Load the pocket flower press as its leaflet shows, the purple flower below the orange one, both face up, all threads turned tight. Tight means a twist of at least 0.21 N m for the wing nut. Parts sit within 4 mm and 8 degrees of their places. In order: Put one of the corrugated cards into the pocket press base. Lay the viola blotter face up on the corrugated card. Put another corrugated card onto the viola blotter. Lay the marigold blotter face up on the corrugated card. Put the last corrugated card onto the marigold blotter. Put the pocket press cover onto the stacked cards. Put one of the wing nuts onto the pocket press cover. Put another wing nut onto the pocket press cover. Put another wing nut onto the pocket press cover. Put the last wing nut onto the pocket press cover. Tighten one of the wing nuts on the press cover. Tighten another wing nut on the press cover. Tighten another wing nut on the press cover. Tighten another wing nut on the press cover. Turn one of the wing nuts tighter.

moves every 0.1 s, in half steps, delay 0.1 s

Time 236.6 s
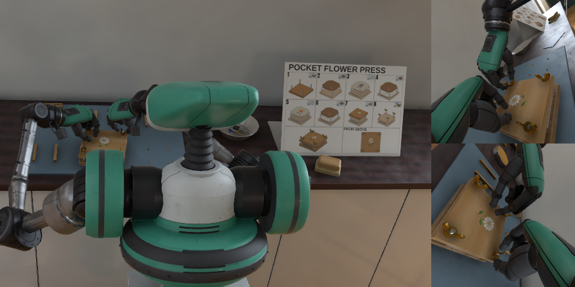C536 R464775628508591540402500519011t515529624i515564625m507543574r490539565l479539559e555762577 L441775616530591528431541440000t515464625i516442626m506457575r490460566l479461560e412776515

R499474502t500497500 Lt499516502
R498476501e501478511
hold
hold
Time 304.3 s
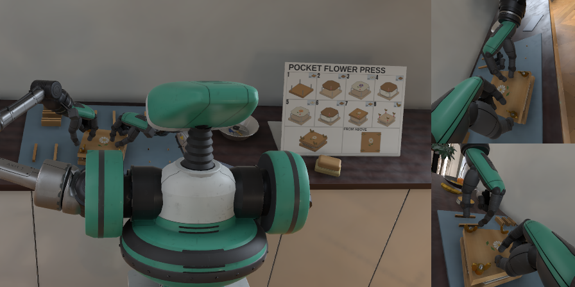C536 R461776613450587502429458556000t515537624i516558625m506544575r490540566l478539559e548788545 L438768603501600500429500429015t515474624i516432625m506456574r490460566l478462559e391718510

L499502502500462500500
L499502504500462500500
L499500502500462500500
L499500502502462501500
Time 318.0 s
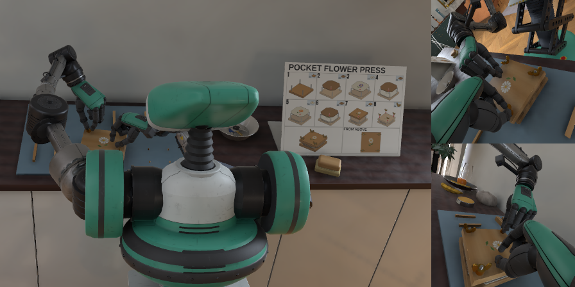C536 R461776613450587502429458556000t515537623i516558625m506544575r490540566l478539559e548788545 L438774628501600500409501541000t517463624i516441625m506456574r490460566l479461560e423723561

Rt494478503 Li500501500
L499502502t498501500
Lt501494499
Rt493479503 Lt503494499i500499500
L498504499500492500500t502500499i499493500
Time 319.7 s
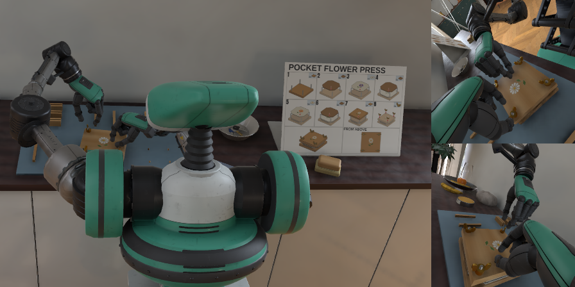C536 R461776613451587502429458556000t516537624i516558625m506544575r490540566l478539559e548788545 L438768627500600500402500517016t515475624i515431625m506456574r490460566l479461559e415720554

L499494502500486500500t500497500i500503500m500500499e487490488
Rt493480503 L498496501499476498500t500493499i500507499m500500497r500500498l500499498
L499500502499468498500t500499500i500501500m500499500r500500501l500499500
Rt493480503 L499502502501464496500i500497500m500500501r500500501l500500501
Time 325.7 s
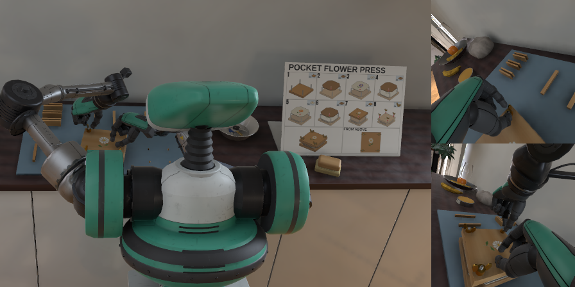C536 R461776613451587502429458556000t515537623i516558625m506544575r490540566l478539559e548788545 L439774628504599514595500470004t515467623i516439624m506457574r490460565l479461559e411707547

L499514502498514499500t500499501i500502501
L499504502500528500500i500501501
L498504499500534500500t500497500i500504500
L498502501500536500500t500496499i500504499
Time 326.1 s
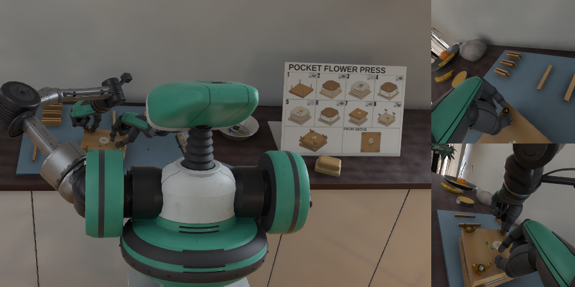C536 R461776613451587502429458556000t515537623i516558625m506544575r490540566l478539559e548788545 L438776627506599513589500454003t515466624i515439626m506457574r490460566l479461560e408707544

Rt496480503 L498502501498536499500t501491497i502510497m500500497r500500497l500500498
L499502502499536498500l501500497
L499502502501536498500t499493498i501508498m500500497r500500497
L499502502500536500500i501508497m500500497r500500497l501499497e480502474
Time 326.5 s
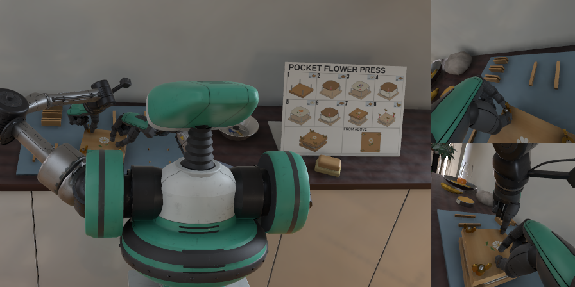C536 R461776613451587502429458556000t515537623i516558625m506544575r490540566l478539559e548788545 L438776627510599511576500435001t516464624i516440625m506456571r490460563l479461557e404708539

Rt496481503 L498502501498534499500i501509497m500500497r500500497
L498504501499534498500m500500497r500500497l500500498
Rt496482503 L498504501501536498500t500492498m500500497r500500497l500500498
L498504501500536500500t500490497i502511497m500500497l500500498
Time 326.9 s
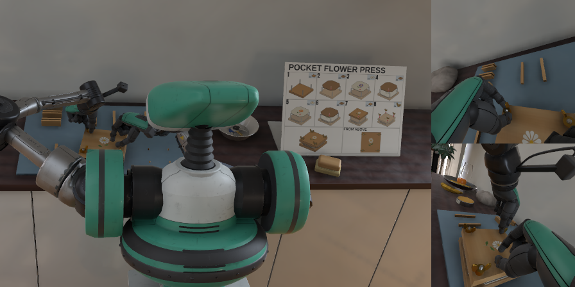C536 R461776613451587502429458556000t515536624i516558625m506544575r490540566l478539559e548788544 L438775627513599508553500415001t516465624i516440625m507456567r490460559l479460554e399710532

L499504504498536499500t500488496i502513496m500500497r500499498l500499498
Rt496483503 L499504504498532499500t500487496i503515495m500500497r500499498l500499498
L499504502501520498500t500486495i503516494m500499498
L499504502t500485495i503517494m500499498r500499499l500499499
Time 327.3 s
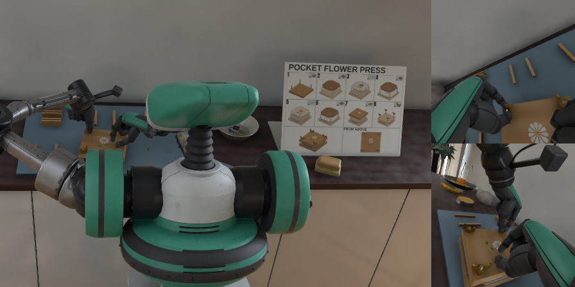C536 R461776613451587502429458556000t515537624i516558625m506544575r490540566l478539559e548788545 L438775627514599505533500406001t516464624i516440625m507456564r490459557l478459552e397712529

Rt495483503 Lt500486495i502515494
Rt495484503 Lt500487495r499499499
L499504502500502500500t500488496i502514495r499499499
L499504502498514499500t501487496r499498499e499496498
L499504504498528499500t501486495i503516494
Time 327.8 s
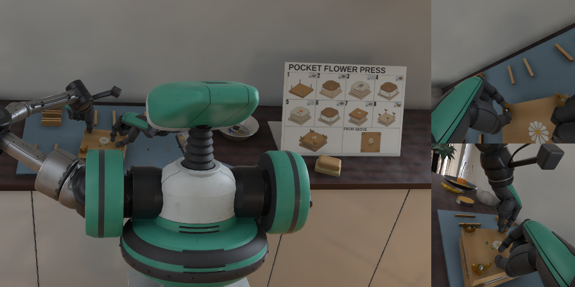C536 R461776613451587502429458556000t515537624i516558625m506544575r490540566l478539559e548788545 L438775628514599505531500405001t515464624i516440625m507455563r490458556l478458551e397712529

L499506504498534499500r500499500
L499506502498536499500i503515494
Rt496484503 L499506502498536499500
L501506504500536500500t499487496
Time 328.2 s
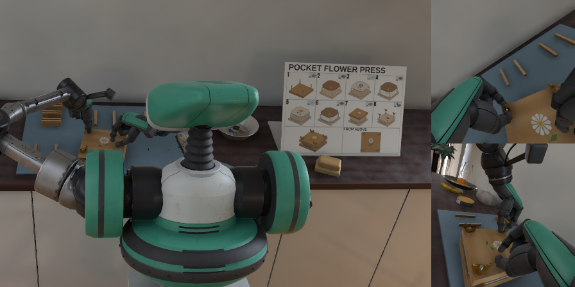C536 R461776613451587502429458556000t515537624i516558625m506544575r490540566l478539559e548788544 L438775628515599501510500400001t517463624i516440625m507455563r490457556l478458551e396712527

L501506504501536498500t499485495i503517494
L501504502499534498500t499484494i503519493
L501504502498522499500i503518493
Lt498484494
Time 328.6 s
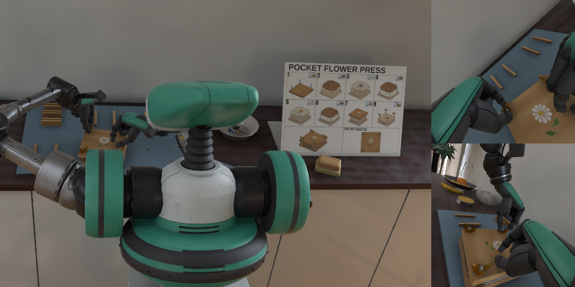C536 R461776613451587502429459556000t515537624i516558625m506544575r490540566l478539559e548788545 L438775628515599498484500401001t518464624i516440625m507455563r490457556l478458551e396715528

Lt497485494i503517494
Lt496491497i502511497m500500501
L501506502500504500500t495496498i501507498m500500502r500501502l501501501
L501506502498516499500m500501504r500501503l501501502e503496505
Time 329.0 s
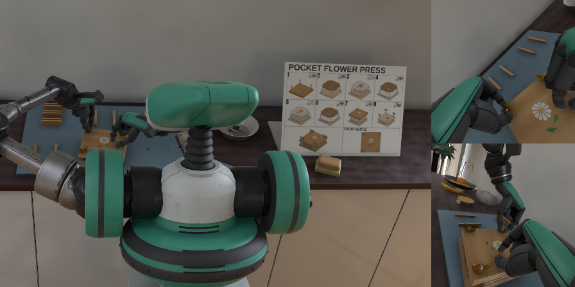C536 R461776613451587502429459556000t515537624i516558625m506544575r490540566l478539559e548788545 L438775628515599497481500402001t518464624i516440625m507455563r490457556l478458551e396715528

L501506502498528499500t496494498m500501504r500501503l501501503
L501506502498534499500i501508498r500501502
L501506502498536499500t498492498i501509498
Rt495484503 L501506502498538499500t498490497i502510497
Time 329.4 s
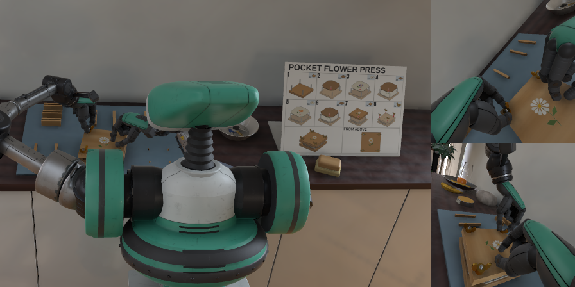C536 R461776613451587502429459556000t516538624i516558625m506544575r490540566l478539559e548788545 L438775628514599495464500407002t516465624i516440625m507456567r490458559l479460554e397716530

L503506503498538499500t497489497i502512496
L503506503498536499500t495488496i502513495m500500499r500500499l500500499
L504506501498534499500t495487496i503514495m500499498r500499498l500499499
L504506501498524499500t495486495l500499498
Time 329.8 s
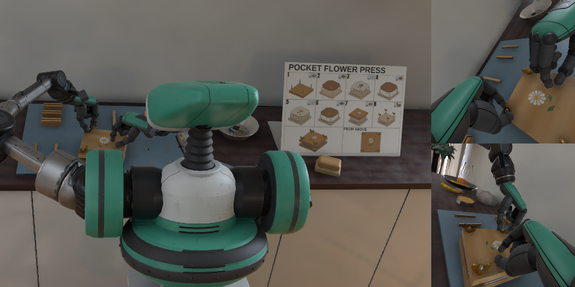C536 R461776613451587502429459556000t515537624i516558625m506544575r490540566l478539559e548788545 L438775628512599492441500419001t518465624i516441625m507456567r490459560l479460554e399718534

Rt495483503 Li502515495m500499498r500499498
Lt494486495m500500498r500499498l500499498
Lt493486495
L502506501498504499500t493487495i503514495
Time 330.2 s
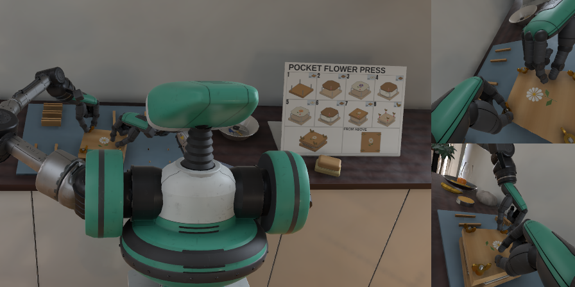C536 R461776613451587502429459556000t515537624i516558625m506544575r490540566l478539559e548788545 L438775628511599491434500425002t519465624i516441625m507455564r490457557l478458551e400719536

L502506501498516499500t493488496i503513496m500500499
L504506501498526499500
Rt495482503 L504506501498522499500t492488496
Lt492488496i502512496
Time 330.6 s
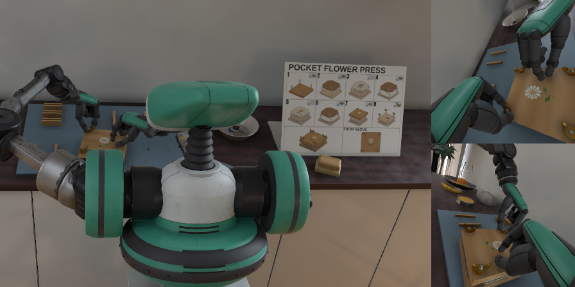C536 R461776613451587502429458556000t515537624i516558625m506544575r490540566l478539559e548788545 L438775629510599490425501434002t519465624i516441626m507455563r490457556l478458551e401721538

Lt493489496i502511496
R497522503 Lt493490497i502510497
Rt495481502 L502506499498500499500t494493498i501508498
L503506497498488499500t498497499i500503499e494490490
L504504495498474501500t500501500i500499500
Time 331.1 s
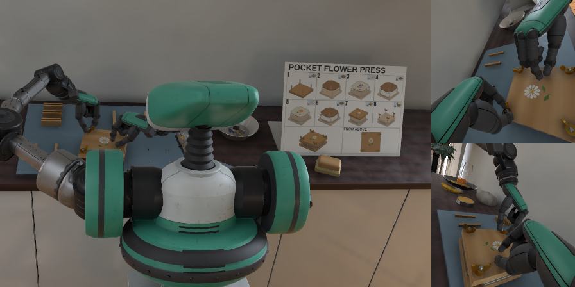C536 R461776613451587502429459556000t515537624i516558625m506544575r490540566l478539559e548788545 L438775628510599490426501433002t519466625i516441626m507455563r490457556l478458551e401720537

L504504495498466501500
L505500497498468499500t501500500
L502492501498480499500t500501500
L502482501t500504500i500497500
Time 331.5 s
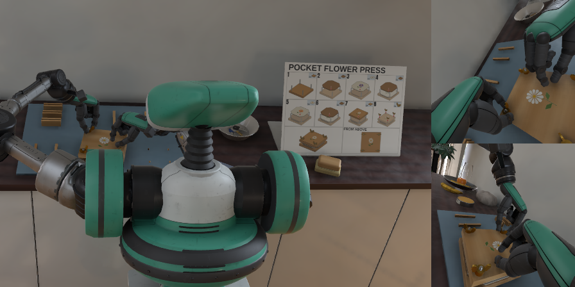C536 R461776613451587502429459556000t515536624i516558625m506544575r490540566l478539559e548788545 L438775628512599491441500419004t519467625i515439626m507455563r490457556l478458551e399718533

L500474500t499509500i500492499m500500502r500500503l500500502
L499472502t498507500i500491499m500501507r500502506l501502505
L497482503t498505500i500495499m499501505r500501503l501503504
Lt498502500i500499500m499500506r500503504l501502504
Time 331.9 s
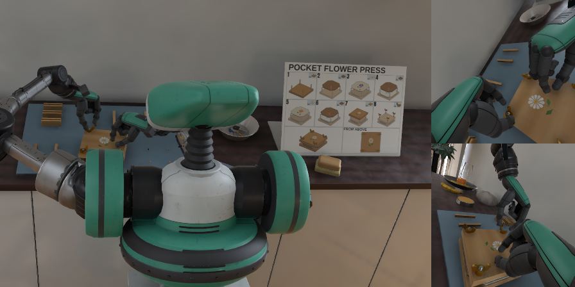C536 R461776613451587502429458556000t515536624i516558625m506544575r490540566l478539559e548788545 L439769628512599491443500418016t517474625i515430625m507456568r490458561l478460555e398716533

Lm500500505r500502504l500500503
Lt499500500i500501501m500500505r500501504l500500503
L499502502500498500500m500500502
Rt496483502 L499498502502494501500i500501500m500500501
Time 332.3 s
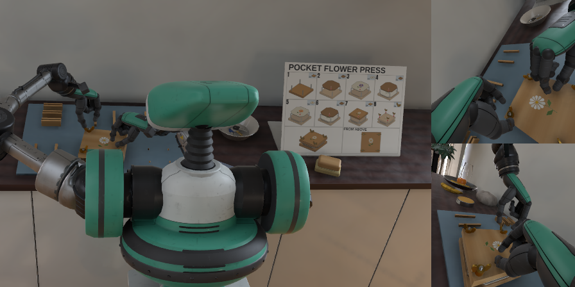C536 R461776613451587502429458556000t515536624i516558625m506544575r490540566l478539559e548788545 L438769628512599491443500418017t516475625i515430625m506456573r490460565l478461558e398716533

L498494501501490502500r500500501l500500501
L498496499502482507500
Rt496483503 L500500500504476509500e495484486
L501504498504472509500
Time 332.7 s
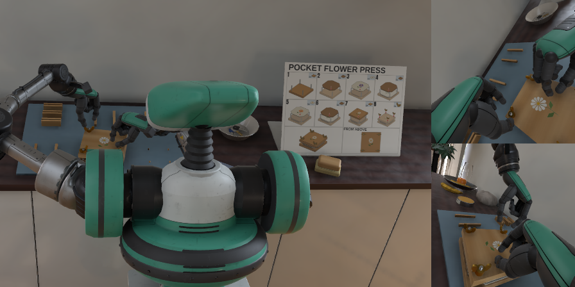C536 R461776613451587502429459556000t515536623i516558625m506544575r490540566l478539559e548788545 L438768628510599493450499413016t515475625i515431625m506457574r490460566l478461559e397715531

L500506500504470509500
L500506500506470510500
L500504500504474509500e500484494
L500504500502480507500
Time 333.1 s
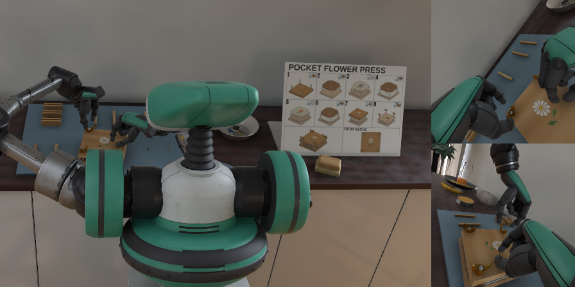C536 R461776613451587502429459556000t515536624i516558625m506544575r490540566l478539559e548788545 L438769627504600499473500404016t515475625i515431625m506457574r490460566l478461560e397711528

L499502502502484507500
hold
Rt495484503 L499502502
L499502502
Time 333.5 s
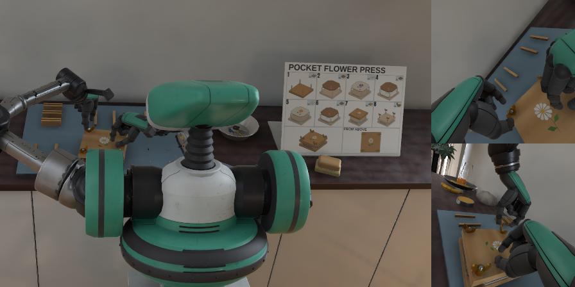C536 R461776613451587502429458556000t515536624i516558625m506544575r490540566l478539559e548788544 L438769627500600500482500402016t515475625i515431625m506457574r490460566l478461560e397710528

hold
L499504502
L501514498
L502522492
L502526494
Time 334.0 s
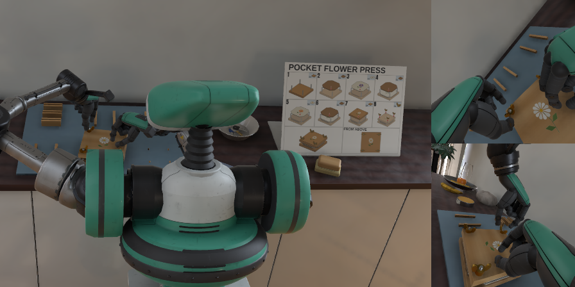C536 R461776613451587502429458556000t515537624i516558625m506544575r490540566l478539559e548788544 L439771626500600500482500402016t515475625i515431625m506457574r490460566l478461560e397711528

L501526498
L499518502
hold
hold
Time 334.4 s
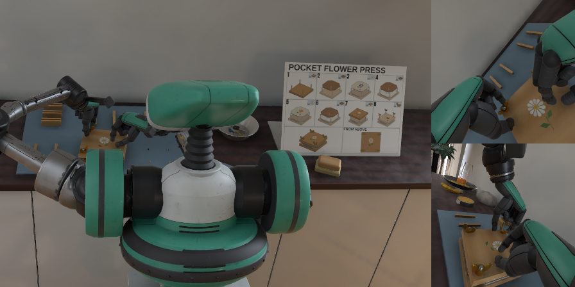C536 R461776613451587502429459556000t515537624i516558625m506544575r490540566l478539559e548788544 L439775626500600500482500402016t515475625i515431625m506457574r490460566l478461560e397712527

hold
Rt496484503 L500502500
L503502497
L506502493
L506502493e499494498
Rt496483502 L506502491i500503500e497496495
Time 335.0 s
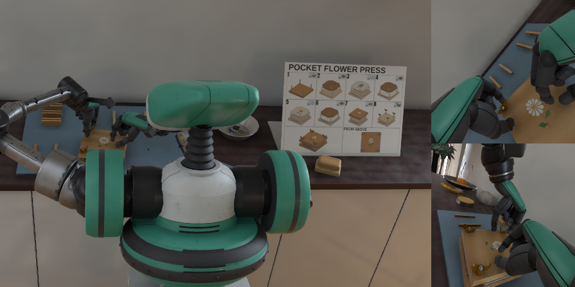C536 R461776613451587502429458556000t515537624i516558625m506544575r490540566l478539559e548788544 L440774624500600500482500402018t515475625i515428626m506457574r490460566l478461560e396712527

L505502489e496500493
L505504489i501507499e496502493
L499502504500500500500i502510499
Li502512498
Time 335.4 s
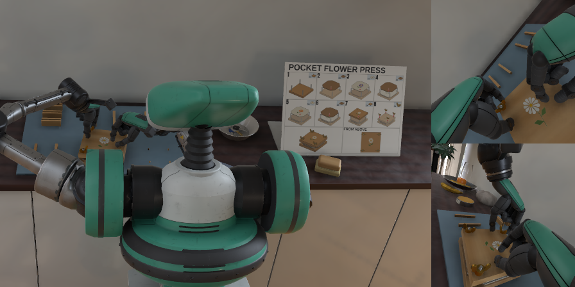C536 R461776613451587502429459556000t516536624i516558625m506544575r490540566l478539559e548788545 L440774623500600501482500402020t515475625i513423626m507456574r490460566l478461560e396712526

Rt495484503 Li502512498
Li502511498
Li502511498
Li502512498
Li502512497
L501500504498502499500i502513497
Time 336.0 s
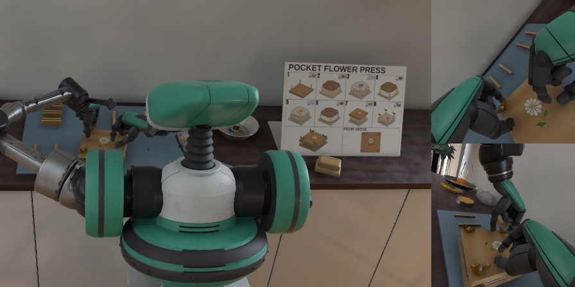C536 R461776613451587502429459556000t516537624i516558625m506544575r490540566l478539559e548788545 L440774624500600501482501402018t515475625i514428626m507457574r490460566l478461560e396712526

L501494511t500499500i502508499
R499520502 L502480509498504499500t500495499i501508499m500500499r500500499l501500499
Rt494483502 L499470504498506499500t500490498i501509498m500500497r500500497l501500497
L496478505498514499500t499500500i499500500m500500501r500499500l501500500
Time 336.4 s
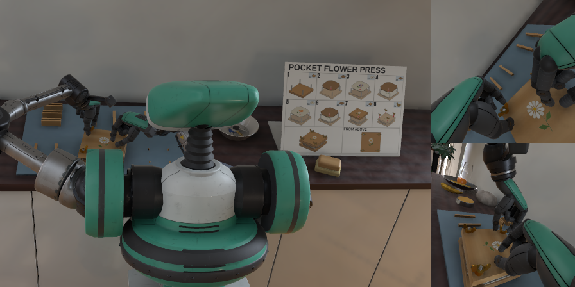C536 R461776613451587501428459556000t516537624i516558625m506544575r490540566l478539559e548788545 L440772625500600500481500402014t516474624i515432625m507457574r490460566l479461559e397711527

L495490509501524498500r500500501l500500501
L495498509501528498500i499495501
R499522504 L494500509500526500500
Rt495483502 L496500507500520500500
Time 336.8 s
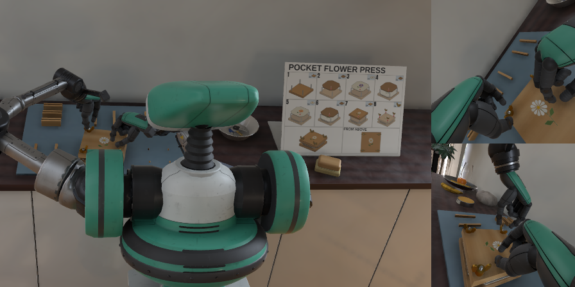C536 R461776613451587501429459556000t515537624i516558625m506544575r490540566l478539559e548788545 L439769626500600500464500407014t515473624i515432625m507457574r490460566l479461559e397712528

L498500506498516499500
hold
hold
hold
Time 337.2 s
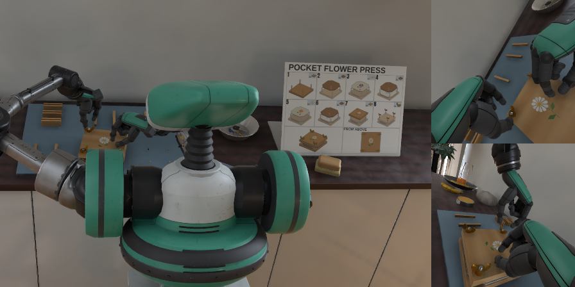C536 R461776613451587501429459556000t515536624i516558625m506544575r490540566l478539559e548788545 L439768627500600500455500410014t515474624i515432625m507457575r490460566l479461559e397713529

L495518505t500496500i500504500
L494532507
L495534505t501497500i501502500
L497526503500502500500t501490498i501508498m500500498r500499499l500500499e501504504
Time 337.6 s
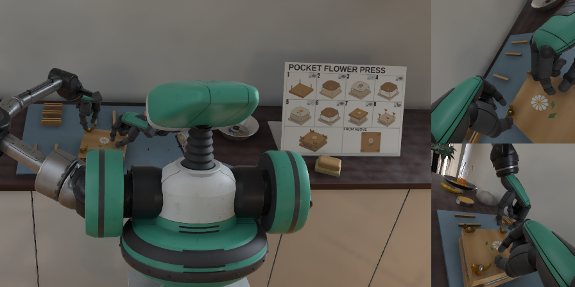C536 R461776613451587502429459556000t515536624i516558625m506544575r490540566l478539559e548788545 L438772628500600499456499410010t515471624i515435625m507457575r490460566l479461559e397714529

L498518501500516500500t500496500i500504500m499500500r500500501l500500501e501500502
L499508502501528498500t500497501r500500501l500500501e502506507
L499502502501534498500t500499500i500501500
L499504502498536499500t501495498i501505498m500500498r500500498l500500498
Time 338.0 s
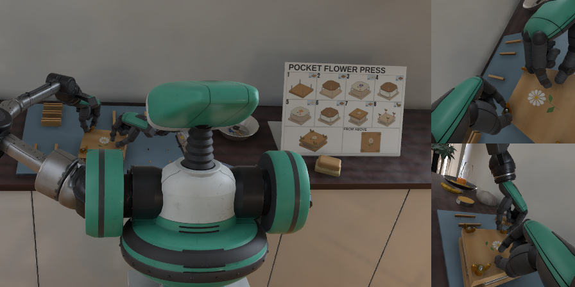C536 R461776613451587502429459556000t516536624i516558625m506544575r490540566l478539559e548788545 L438775628500600500446500416003t515466624i515439625m506457574r490460566l479461560e397715530

R499522502 L499504504498536499500t500491497i501509497m501500497r500500497
L499502504498536499500t500490497i502510497m501500497r500500497l501500497
L499502502500536500500m500500497r500500497
L501502502500536500500i502510497m500500497r500500497l501499498
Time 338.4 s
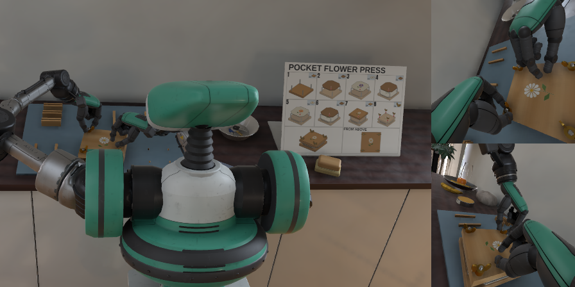C536 R461776613451587502429459556000t515536624i516558625m506544575r490540566l478539559e548788545 L438775628500600500426500433002t518465624i516439625m507456572r490460564l479461558e399718534

L501502502498536499500m500500497r500500497l500500498
L502502501498536499500m500500497r500499498l500500498
L502502501498536499500l500499498
L502502499498538499500t494489497i502512497l500499499e521502531
